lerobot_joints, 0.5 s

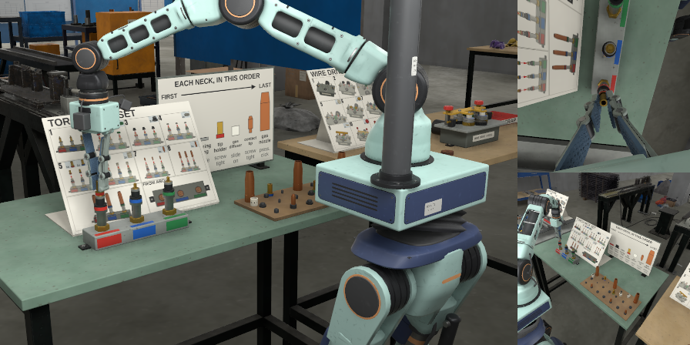R joints -36 59 11 56 -10 66 -66, 528 432 152, 0 0 -100, -93 -37 0, 13. Torso joints 430. Base. Camera -822 1045 586, 75 -60 -28, -62 -78 0
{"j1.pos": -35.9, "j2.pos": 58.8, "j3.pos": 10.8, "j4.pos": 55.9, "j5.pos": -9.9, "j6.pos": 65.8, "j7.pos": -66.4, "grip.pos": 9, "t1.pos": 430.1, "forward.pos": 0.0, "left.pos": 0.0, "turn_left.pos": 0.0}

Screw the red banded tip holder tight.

{"j1.pos": -42.5, "j2.pos": 58.4, "j3.pos": -3.4, "j4.pos": 56.0, "j5.pos": 3.2, "j6.pos": 65.7, "j7.pos": -9.9, "grip.pos": 0, "t1.pos": 431.0, "forward.pos": -0.2, "left.pos": -0.2, "turn_left.pos": 0.0}
